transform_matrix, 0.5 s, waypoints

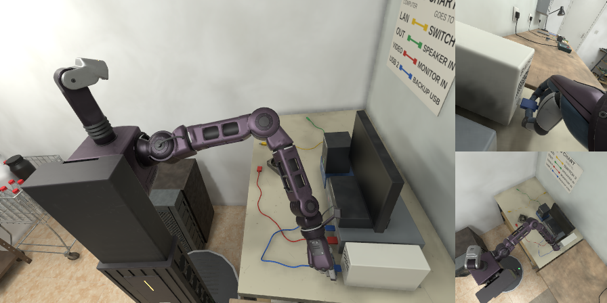R -186 -625 908, -10 -40 -91, -98 18 3, 6, tips 13 25 91, 15 49 93, 5 38 53, -8 36 47, -18 35 43. Base. Camera -499 -464 1632, 77 15 -62, 5 -98 -18
matrix: -0.148 -0.984 -0.103 -0.186 -0.897 0.178 -0.404 -0.625 0.416 0.032 -0.909 0.908; gripper: 0.006; thumb: 0.013 0.025 0.091; index: 0.015 0.049 0.093; middle: 0.005 0.038 0.053; ring: -0.008 0.036 0.047; little: -0.018 0.035 0.043
base: 0.000 0.000 0.000

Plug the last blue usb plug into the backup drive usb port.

matrix: -0.230 -0.961 -0.155 -0.184 -0.781 0.277 -0.560 -0.628 0.581 -0.008 -0.814 0.908; gripper: 0.000; thumb: 0.018 0.050 0.075; index: 0.021 0.024 0.072; ring: -0.008 0.037 0.047; little: -0.018 0.035 0.042
